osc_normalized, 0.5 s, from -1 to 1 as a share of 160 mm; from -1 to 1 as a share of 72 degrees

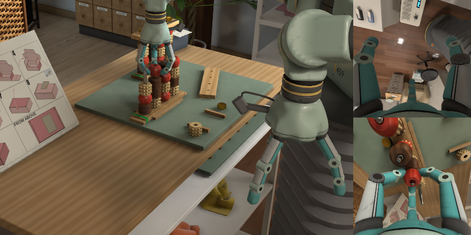R 476 -452 154, 0 0 -100, 10 99 0, 33, tips 0 -24 145, 22 13 146, -22 13 145. L 390 358 310, 0 0 -100, 0 -100 0, 142, tips 0 82 147, 71 -41 147, -71 -41 147. Base. Camera 731 1064 826, -19 -86 -48, -98 19 3

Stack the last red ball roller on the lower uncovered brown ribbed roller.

[0.001, 0.002, -0.008, 0.000, 0.000, 0.000, 0.72, 0.000, -0.101, 0.044, 0.125, 0.069, 0.063, -0.115, 0.080, 0.064, -0.001, 0.002, 0.000, 0.000, 0.000, 0.000, -1.00, 0.000, 0.000, 0.000, 0.000, 0.000, 0.000, 0.000, 0.000, 0.000, 0.000, 0.000, 0.000]
